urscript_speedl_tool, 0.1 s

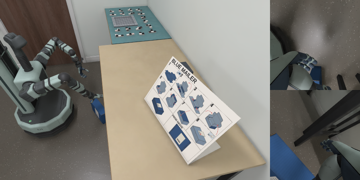R -375 1258 1086, 0 100 -2, 80 1 60, 81, tips 13 -31 89, 18 110 90, 3 111 91, -11 111 88. L -527 1160 1394, 82 55 -15, 56 -82 11, 60, tips 12 -3 105, 18 -76 105, 3 -75 106, -11 -76 102. Base. Camera 1511, 1 71 70, 100 -1 0

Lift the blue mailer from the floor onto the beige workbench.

speedl(in_tool([0.009, 0.002, 0.059, 0.00, 0.00, 0.00]), a=5) # right
rq_move(0) # right
set_thumb([0.000, 0.026, 0.026]) # right
set_index([0.000, -0.030, 0.025]) # right
set_middle([0.000, -0.031, 0.025]) # right
set_ring([0.000, -0.031, 0.026]) # right
speedl(in_tool([0.000, 0.000, 0.000, 0.00, 0.00, 0.00]), a=5) # left
rq_move(64) # left
set_thumb([0.000, 0.000, 0.000]) # left
set_index([0.000, 0.000, 0.000]) # left
set_middle([0.000, 0.000, 0.000]) # left
set_ring([0.000, 0.000, 0.000]) # left
set_base([0.000, 0.000, 0.00])
